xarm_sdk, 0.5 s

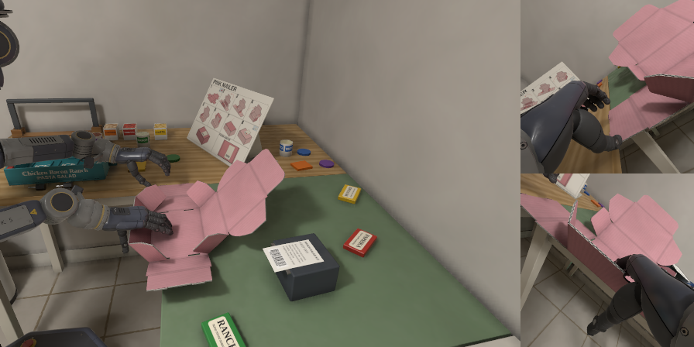R 397 74 -4, 29 15 -95, 88 34 32, 96, tips 15 -12 123, 21 106 124, 4 107 125, -13 107 122, -28 105 102. L 397 309 53, 55 -1 -84, -84 -2 -55, 60, tips 15 -9 124, 21 -84 125, 4 -84 125, -12 -85 122, -28 -87 109. Base. Camera 579 -648 554, 14 88 -45, 99 -14 4
right.set_servo_cartesian([397.2, 74.1, -3.9, 161.0, -1.7, 111.4])
right.set_gripper_position(850)
right.move_thumb(14.8, -12.4, 122.9)
right.move_index(21.3, 105.9, 124.1)
right.move_middle(4.1, 106.9, 125.1)
right.move_ring(-12.7, 106.6, 121.9)
right.move_little(-28.4, 104.7, 102.0)
left.set_servo_cartesian([396.7, 308.7, 52.9, -146.8, -1.4, -89.2])
left.set_gripper_position(530)
left.move_thumb(14.9, -9.5, 124.1)
left.move_index(21.2, -84.2, 125.2)
left.move_middle(4.1, -84.4, 125.2)
left.move_ring(-12.4, -84.9, 121.6)
left.move_little(-27.7, -86.9, 109.4)
base.move(0.0, 0.0, 0.0)

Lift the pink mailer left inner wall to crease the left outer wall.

right.set_servo_cartesian([394.2, 73.1, -11.9, 163.0, -1.9, 111.3])
right.set_gripper_position(784)
right.move_thumb(14.9, -12.6, 122.5)
right.move_index(22.0, 106.4, 124.3)
right.move_middle(5.0, 93.0, 127.1)
right.move_ring(-12.7, 106.7, 121.9)
right.move_little(-28.3, 104.9, 102.0)
left.set_servo_cartesian([419.2, 322.5, 15.6, -144.2, 0.1, -89.7])
left.set_gripper_position(531)
left.move_thumb(15.4, -9.1, 124.1)
left.move_index(21.1, -83.7, 125.3)
left.move_middle(4.2, -84.5, 125.3)
left.move_ring(-12.4, -85.1, 121.6)
left.move_little(-27.6, -86.9, 109.4)
